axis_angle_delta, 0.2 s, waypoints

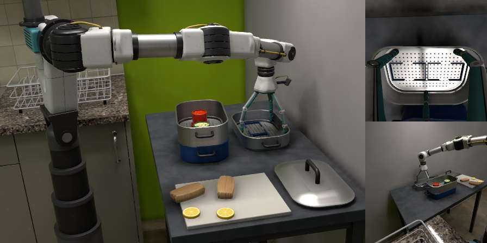R 708 -156 871, 0 0 -100, -78 -63 0, 168, tips 0 -90 199, 78 45 200, -78 45 200. Base. Camera -254 -1407 1527, 41 83 -37, 88 -47 -7

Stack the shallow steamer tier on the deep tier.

position: 0.0 0.0 -0.3; rotation: -0.04 -0.87 -0.50 0.1; gripper: 17.5; thumb: 0.0 -1.3 -0.4; index: 1.1 0.7 -0.4; middle: -1.1 0.7 -0.4
